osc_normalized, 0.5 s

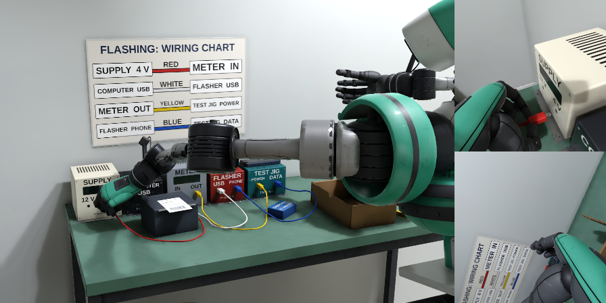R 503 5 377, 61 79 11, 75 -53 -39, 96, tips 15 -12 123, 21 106 124, 4 106 125, -13 107 122, -28 104 102. L 673 585 31, 47 4 -88, 0 -100 -4, 2, tips 18 -35 106, 18 -57 108, 6 -46 61, -11 -44 54, -22 -42 50. Base. Camera -652 767 527, 90 -35 -25, -36 -93 0

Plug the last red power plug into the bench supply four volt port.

[0.000, 0.000, 0.000, 0.000, 0.000, 0.000, -1.00, 0.000, 0.000, 0.000, 0.000, 0.000, 0.000, 0.000, 0.000, 0.000, 0.000, 0.000, 0.000, 0.000, 0.000, 0.000, 0.057, 0.013, -0.006, 0.000, 0.000, 0.000, 1.00, 0.000, 0.000, 0.000, 0.000, 0.000, 0.000, 0.000, 0.006, 0.005, 0.006, 0.005, 0.008, -0.003, 0.000, 0.006, 0.000, 0.000, 0.000]
